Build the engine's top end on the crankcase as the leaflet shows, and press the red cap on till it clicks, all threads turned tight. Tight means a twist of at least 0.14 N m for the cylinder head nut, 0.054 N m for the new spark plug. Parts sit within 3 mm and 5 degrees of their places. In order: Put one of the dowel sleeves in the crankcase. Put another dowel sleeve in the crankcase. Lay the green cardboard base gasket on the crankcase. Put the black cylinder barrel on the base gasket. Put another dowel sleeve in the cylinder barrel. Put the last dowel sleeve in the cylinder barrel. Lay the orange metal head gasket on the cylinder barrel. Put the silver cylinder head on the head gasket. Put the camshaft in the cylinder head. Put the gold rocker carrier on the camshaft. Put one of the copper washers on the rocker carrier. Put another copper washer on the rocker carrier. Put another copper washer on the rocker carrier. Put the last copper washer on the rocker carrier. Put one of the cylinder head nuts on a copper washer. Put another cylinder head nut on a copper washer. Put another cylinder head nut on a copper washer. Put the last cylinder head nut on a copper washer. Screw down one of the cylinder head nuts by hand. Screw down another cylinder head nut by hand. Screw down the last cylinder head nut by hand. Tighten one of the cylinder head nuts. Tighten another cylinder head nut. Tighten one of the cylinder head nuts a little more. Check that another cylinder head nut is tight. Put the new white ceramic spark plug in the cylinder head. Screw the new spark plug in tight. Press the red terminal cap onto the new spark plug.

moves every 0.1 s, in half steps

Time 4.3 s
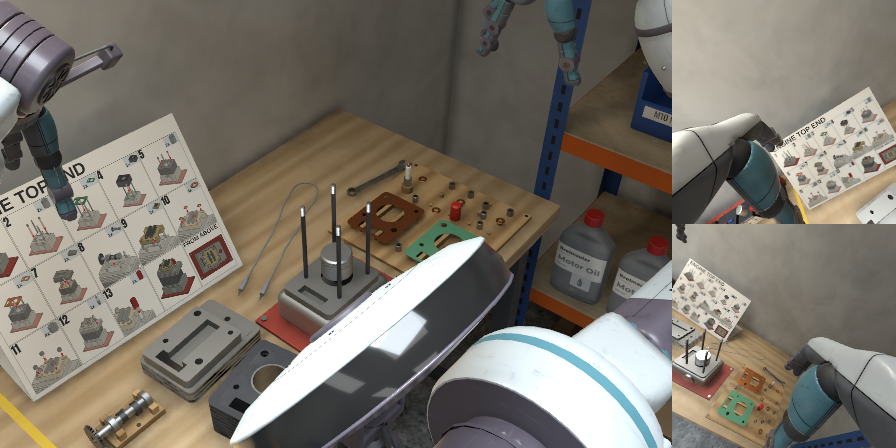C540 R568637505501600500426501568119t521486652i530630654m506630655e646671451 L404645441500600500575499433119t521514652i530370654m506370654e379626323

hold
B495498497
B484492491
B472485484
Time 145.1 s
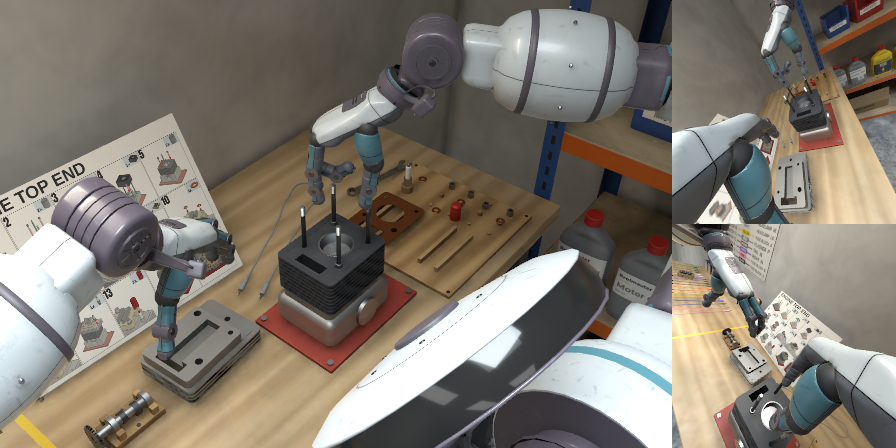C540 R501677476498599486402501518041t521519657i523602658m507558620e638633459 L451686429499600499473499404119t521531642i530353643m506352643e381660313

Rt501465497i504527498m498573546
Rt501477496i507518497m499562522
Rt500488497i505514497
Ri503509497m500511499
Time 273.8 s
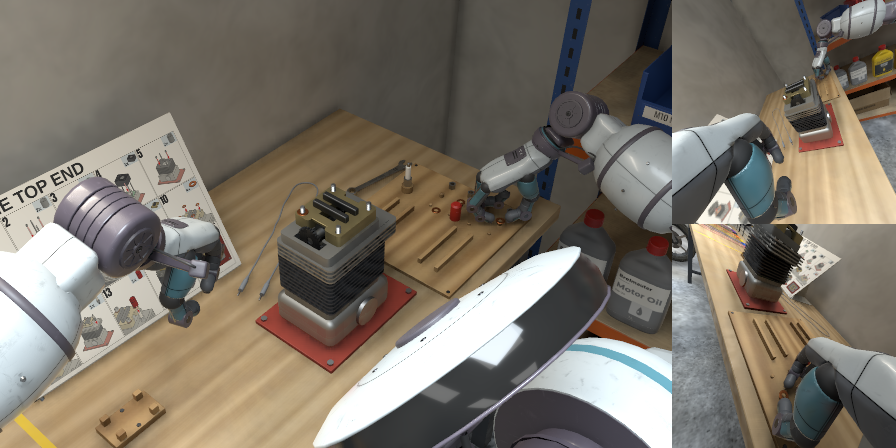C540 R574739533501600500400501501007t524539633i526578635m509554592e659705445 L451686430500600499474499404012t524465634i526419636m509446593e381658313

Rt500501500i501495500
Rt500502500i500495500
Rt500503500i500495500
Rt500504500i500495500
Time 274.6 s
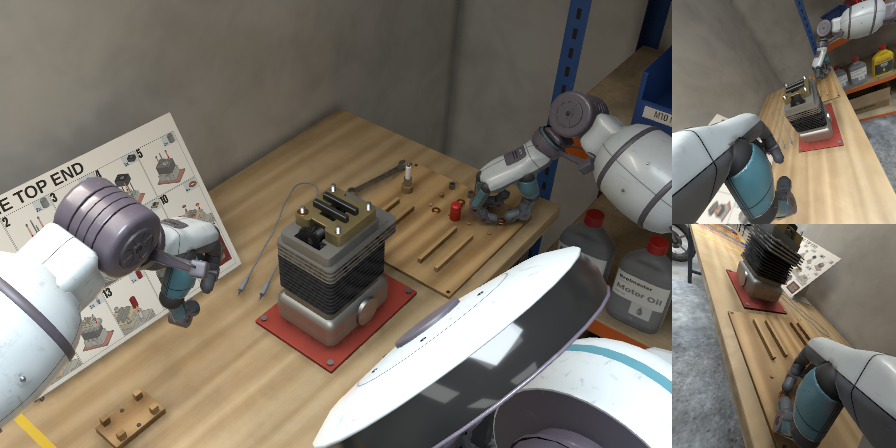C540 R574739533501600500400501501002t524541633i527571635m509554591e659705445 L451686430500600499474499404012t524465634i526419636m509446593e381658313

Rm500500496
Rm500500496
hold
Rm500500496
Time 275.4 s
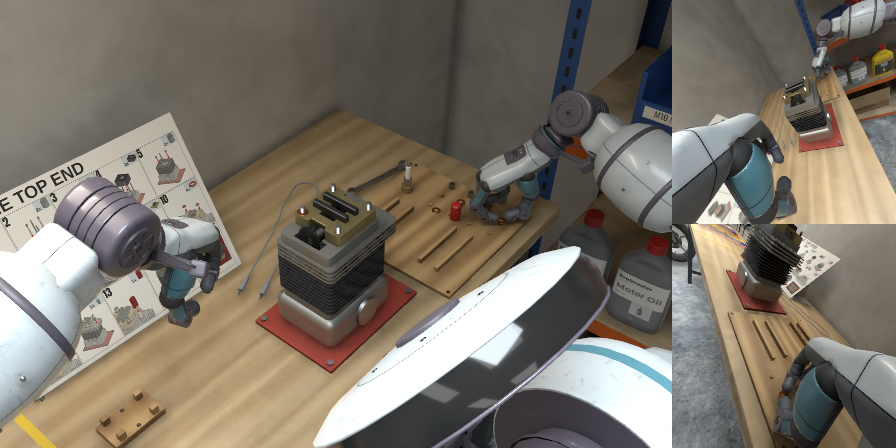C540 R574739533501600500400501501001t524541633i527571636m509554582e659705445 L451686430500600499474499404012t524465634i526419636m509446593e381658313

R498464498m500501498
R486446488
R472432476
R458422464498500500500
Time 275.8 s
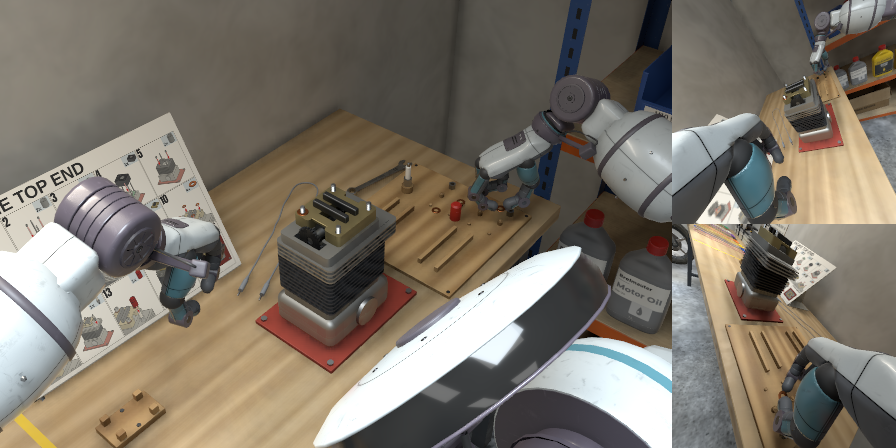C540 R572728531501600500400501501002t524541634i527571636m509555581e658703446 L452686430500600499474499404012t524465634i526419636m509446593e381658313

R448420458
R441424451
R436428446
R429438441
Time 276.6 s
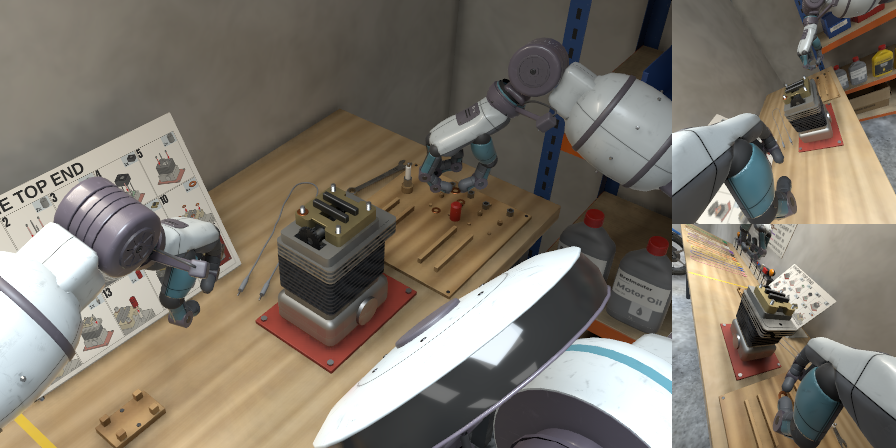C540 R545701508501600500400501501002t524541634i527571636m509555580e656687453 L451686430500600499474499404012t524465634i526419636m509446593e381658313

R425450437
R425448439
R425446437
R425448437
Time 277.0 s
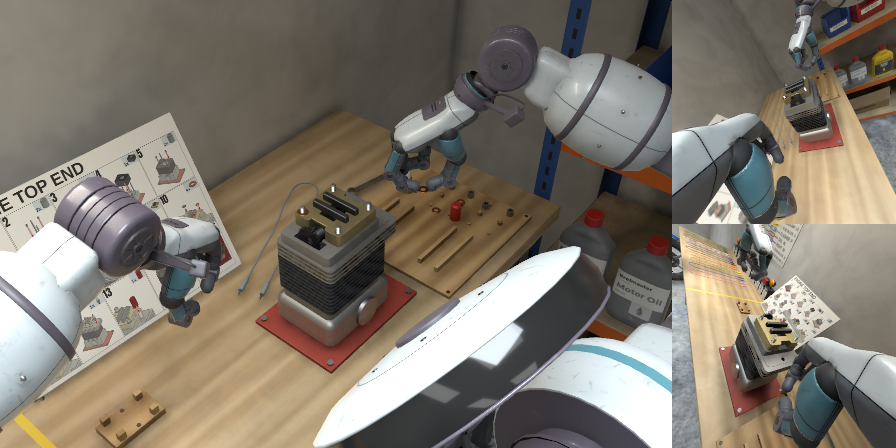C540 R530690495501600500400501501002t524541634i527571636m509555580e652672457 L452686430500600499474499404012t524465634i526419636m509446593e381658313

R425448437
R423448438
R423450438
R420464434e460414513
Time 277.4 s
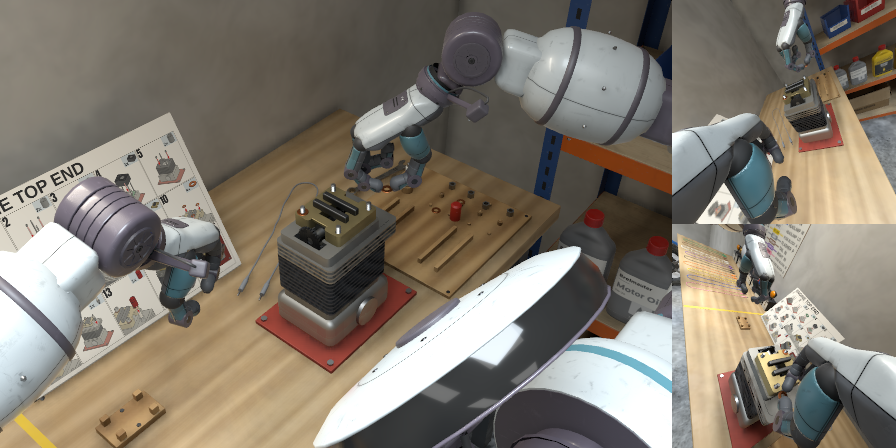C540 R514680482502600500400502501002t524541634i527571636m509555580e646652460 L452686430500600499474499404012t524465634i526419636m509446593e381658313

R418480435
R425504439
R439518451
R465524471
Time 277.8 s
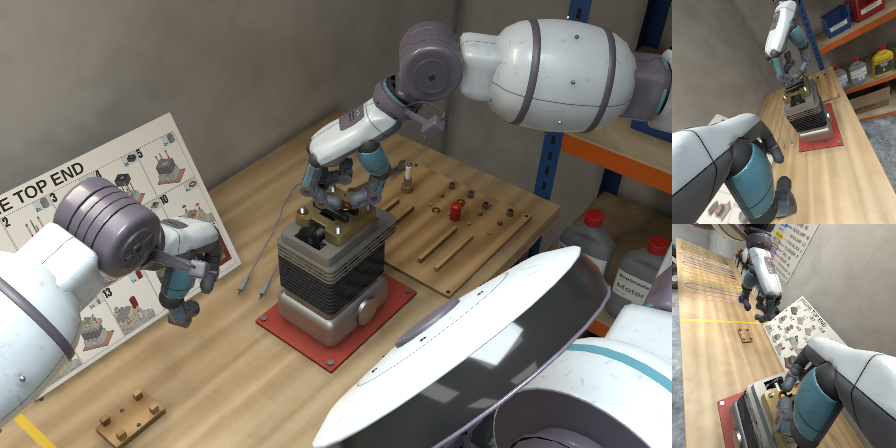C540 R500679469502600500400502502002t524541634i527571636m509555580e637637462 L451686429500600499474499404012t524465634i526419636m509446593e381658313

R487520492
R500514502
hold
R500500500
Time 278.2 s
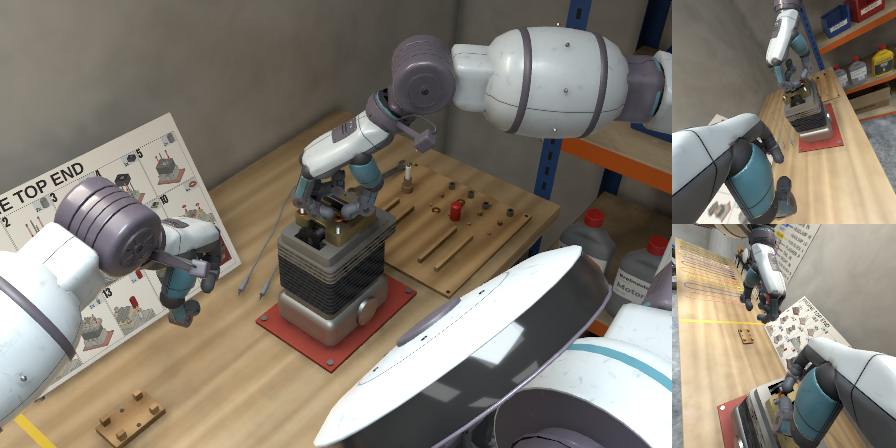C540 R498682468501600499400501502002t524541634i527571636m509555580e636637462 L452686430500600499474499404012t524465634i526419636m509446593e381658313

hold
hold
hold
hold
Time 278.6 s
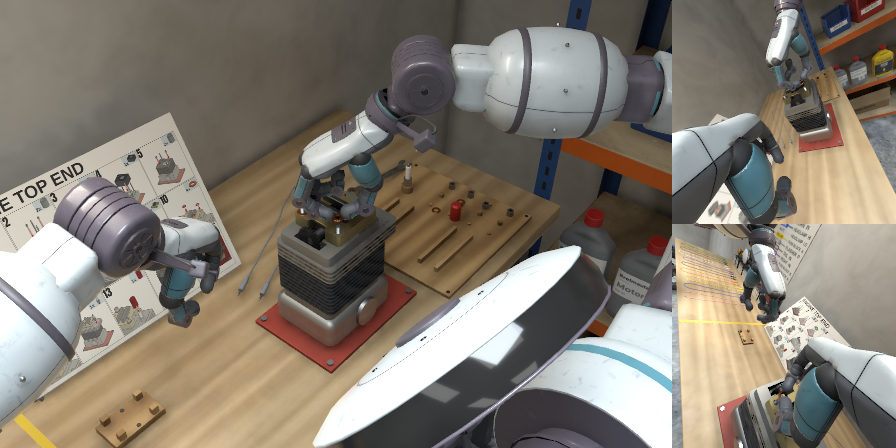C540 R498682468501600499400501501002t524541634i527571636m509555580e636637462 L451686430500600499474499404012t524465634i526419636m509446593e381658313

hold
hold
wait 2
R500506500
R500512502
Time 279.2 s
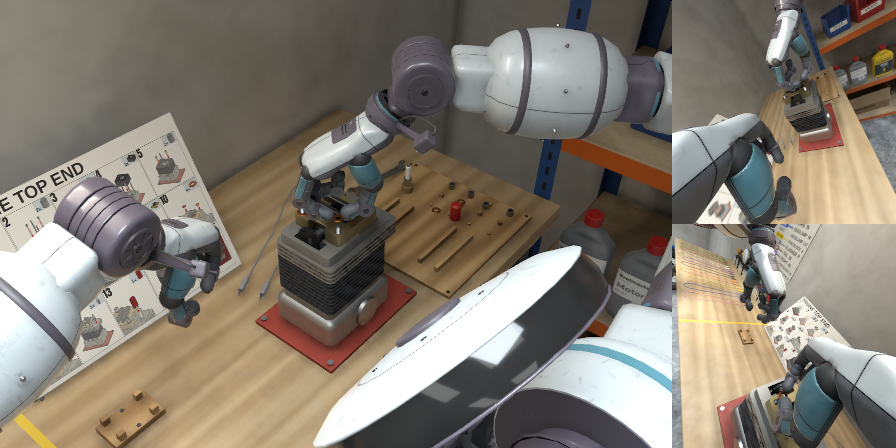C540 R498683468501600499400501501002t524541634i527571636m509555580e636637462 L451686430500600499474499404012t524465634i526419636m509446593e381658313

R500516502
R500514502
R500508500
hold
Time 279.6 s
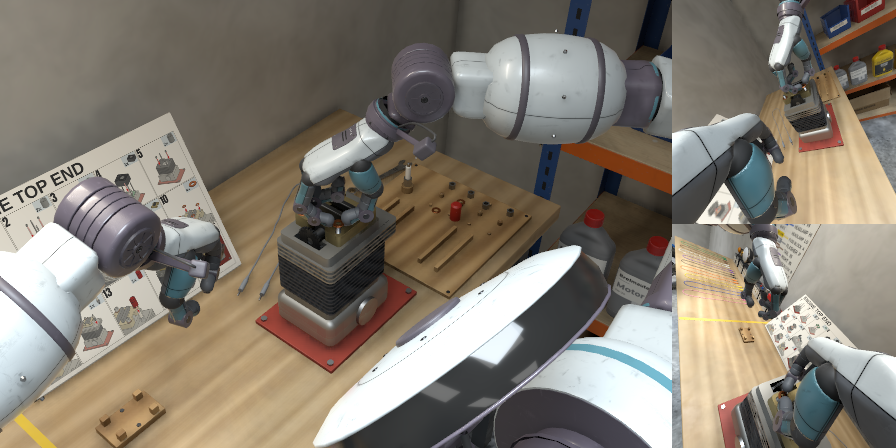C540 R498685468501600499400501501002t524541634i527571636m509555580e636638463 L451686430500600499474499404012t524465634i526419636m509446593e381658313

hold
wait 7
R500498500
R500500500
R500504500
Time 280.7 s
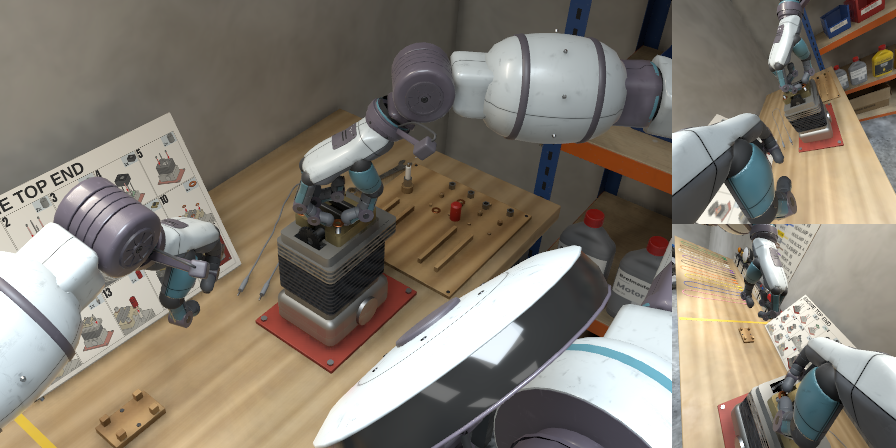C540 R498685468501600499400501501002t524541634i527571636m509555580e636638463 L451686430500600499474499404012t524465634i526419636m509446593e381658313

R500506500
R500506500
R500506500
R500506500
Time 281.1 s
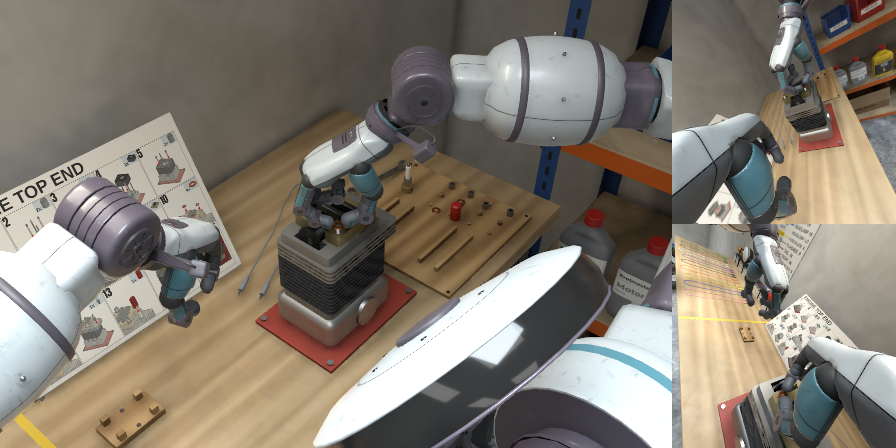C540 R498686468501600499400501501002t524541634i527571636m509555580e637638463 L451686430500600499474499404012t524465634i526419636m509446593e381658313

R500506500
R500506500
R500506500
R502506500
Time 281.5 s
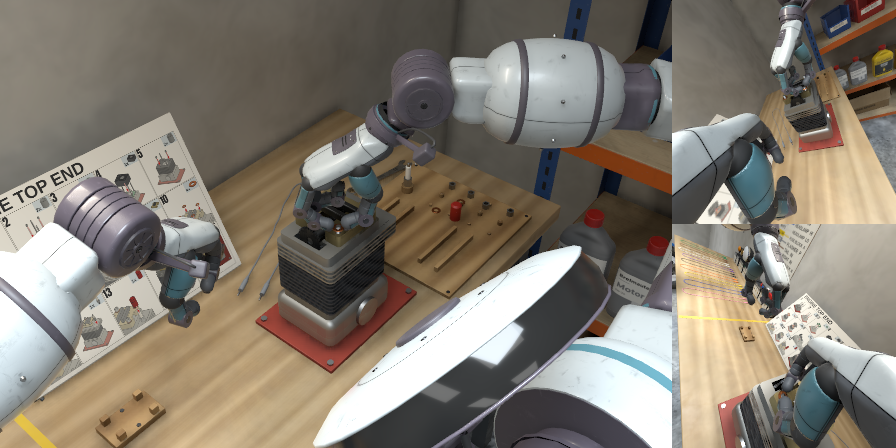C540 R498687468501600499400501501002t524541634i527571636m509555580e637639463 L451686430500600499474499404012t524465634i526419636m509446593e381658313

hold
R500502500
hold
hold
Ri500497499
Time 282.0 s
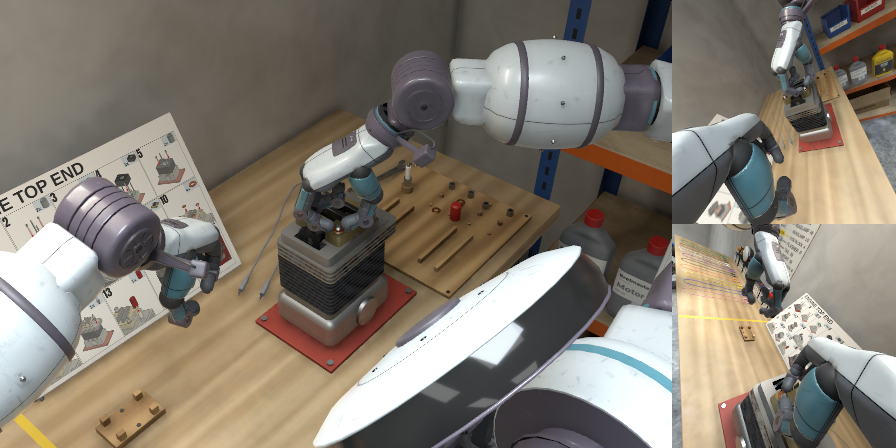C540 R498688468501600499400501501002t524541634i527571636m509555580e637639463 L451686430500600499474499404012t524465634i526419636m509446593e381658313

Rt500501500i500499500
Rt500499500i500501500
hold
Rt500498500i500501500
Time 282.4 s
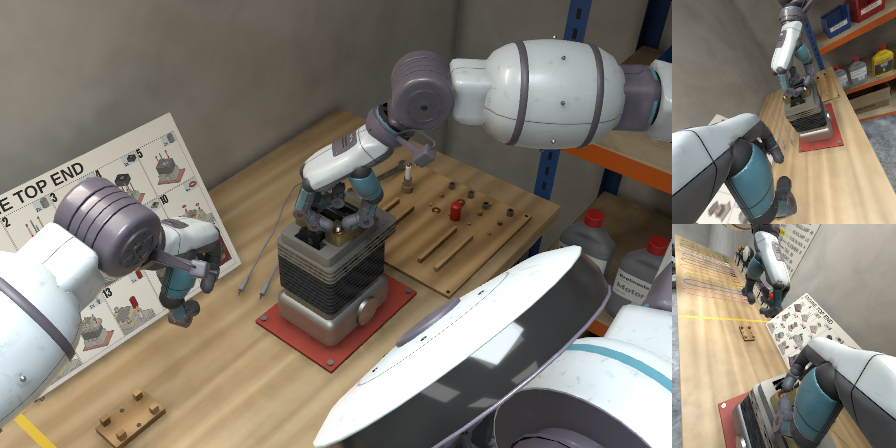C540 R498688468501600499400501501003t524540634i527571636m509555580e637639463 L451686430500600499474499404012t524465634i526419636m509446593e381658313

Rt500498500i500503500m500500502
Rt500495500i499507500m500499506
Rt500495500i499509500m500500507
Rt500497500m500500507
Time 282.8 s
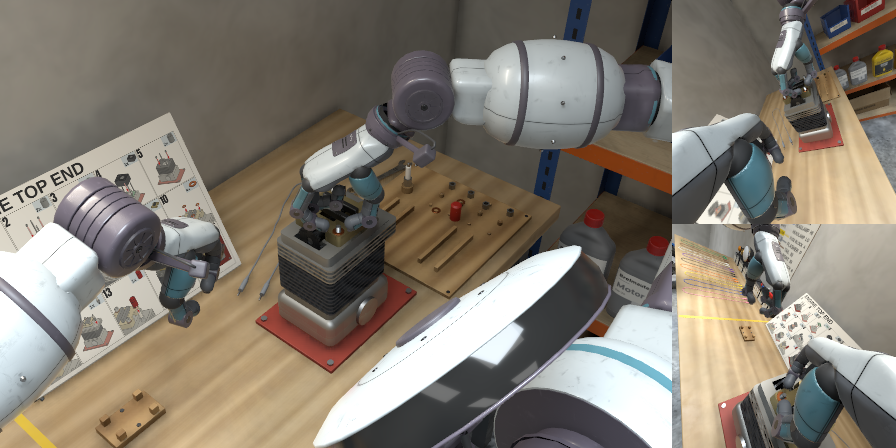C540 R498688468501600499400501501010t524536634i527578636m509554586e637639463 L451686430500600499474499404012t524465634i526419636m509446593e381658313

Rm500500506
Rt500501500m500500505
Rm500500503
hold
hold
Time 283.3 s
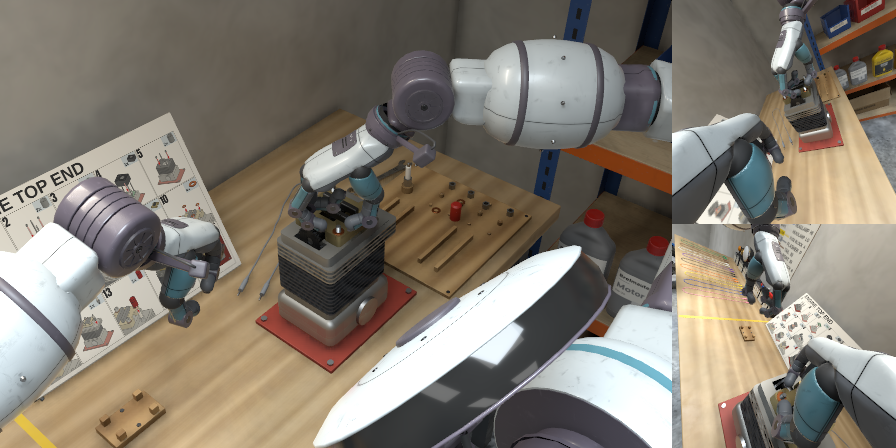C540 R498688468501600499400501501012t524536634i526581636m509555592e637639463 L451686430500600499474499404012t524465634i526419636m509446593e381658313

R500484500t500498500i499501500
R502466502
R511450518500492500500i500501499
R525444540500484500500
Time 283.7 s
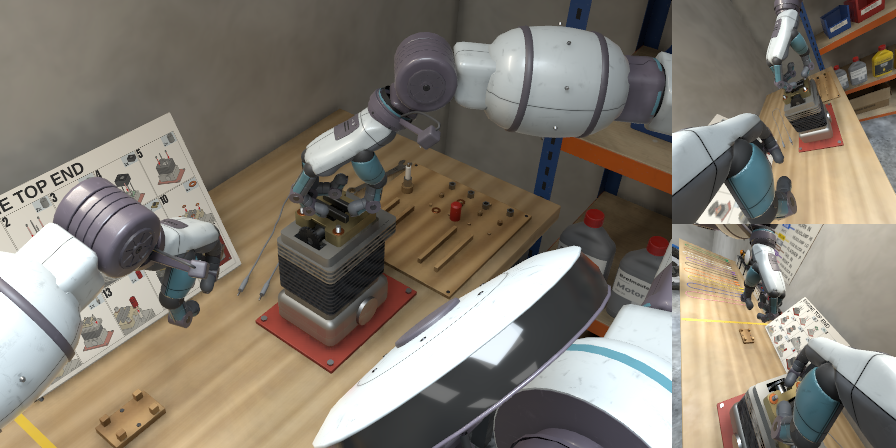C540 R500680470501600500400501498014t524534633i526582635m509555592e637638462 L451686429500600499474499404012t524465634i526419636m509446593e381658313

R539456566500476500500
R550478581500472500500
R551512587500474500500
R551540585500478500500
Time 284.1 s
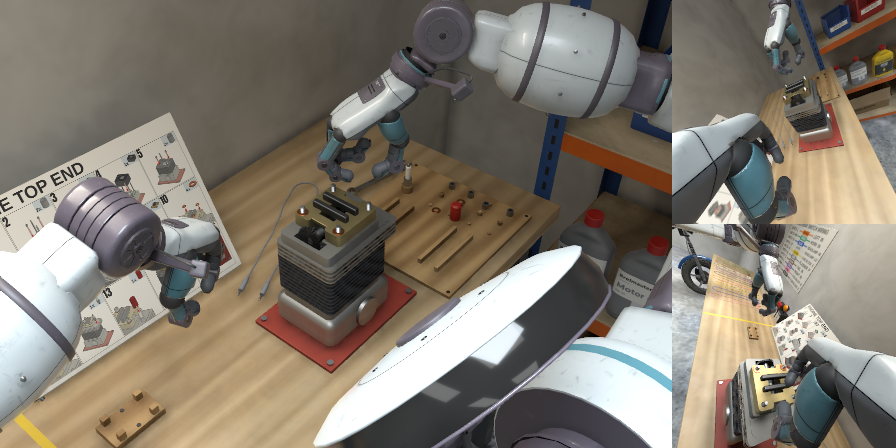C540 R509678487500600499402500480014t524534633i526582635m509555592e639643463 L452686430500600499474499404012t524465634i526419636m509446593e381658313

R548556583500480498500
R548558581502480498500
R548556581502480498500
R548556581502480498500
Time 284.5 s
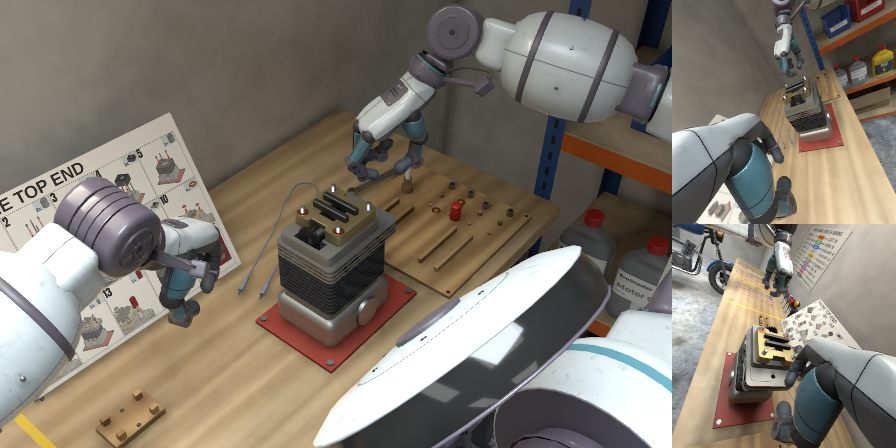C540 R519689504500600499406500466014t524534633i526582635m509555592e639649464 L451686430500600499474499404012t524465634i526419636m509446593e381658313

R548556581502480500500
R548556579502480500500
R548556579500480498500
R546556580500480498500
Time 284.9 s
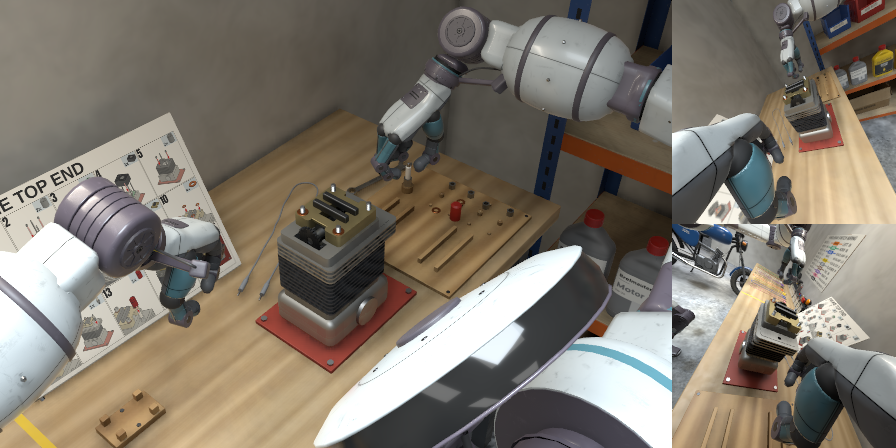C540 R529701520500600499412499452014t524534633i526582635m509555592e636650466 L452686430500600499474499404012t524465634i526419636m509446593e381658313

R546560580502480498500
R545564576502482498500
R540572568502482498500
R535580563502480500500
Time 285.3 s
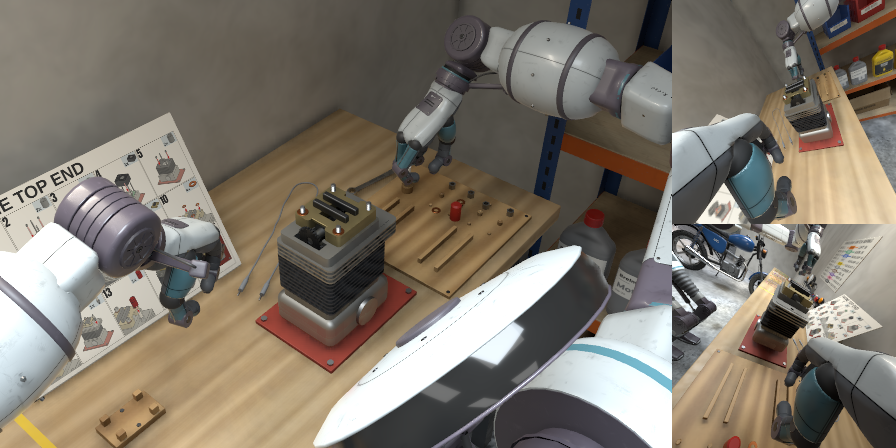C540 R538715535500600499420499441014t524534633i526582635m509555592e628650471 L452686430499600499474499404012t524465634i526419636m509446593e381658313

R532588556502480500500
R526590548502482498500
R520576537502486498500
R515554528502490500500
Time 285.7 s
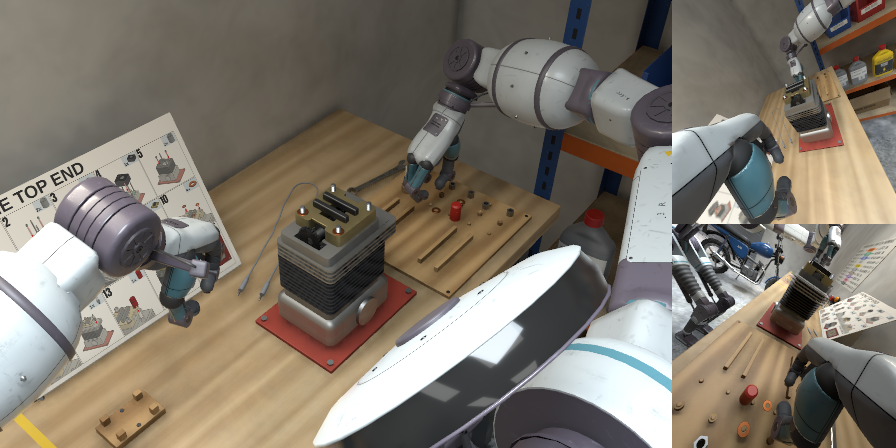C540 R543732545500600499427499431014t524534634i526582635m509555592e618652476 L451686430500600499474499404012t524465634i526419636m509446593e381658313

R509528515502494500500
hold
hold
hold
